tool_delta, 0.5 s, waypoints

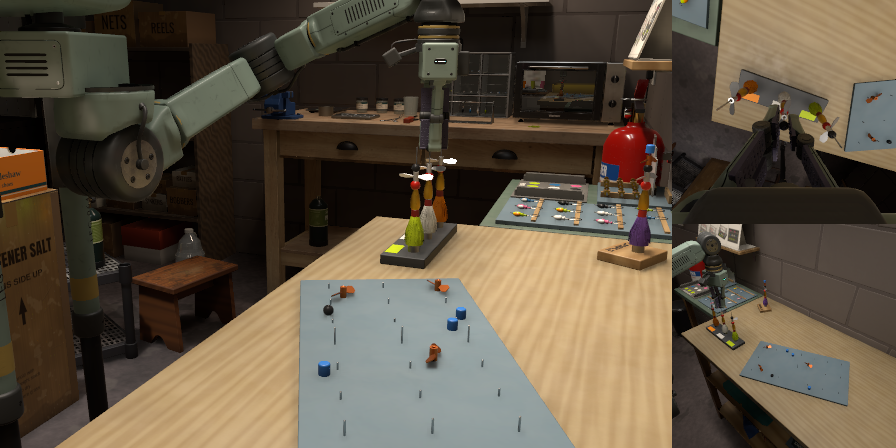R 157 131 1049, 0 100 0, -5 0 -100, 11. Base. Camera 310, 0 25 97, 100 0 0

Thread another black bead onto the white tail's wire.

R500500519500500500511
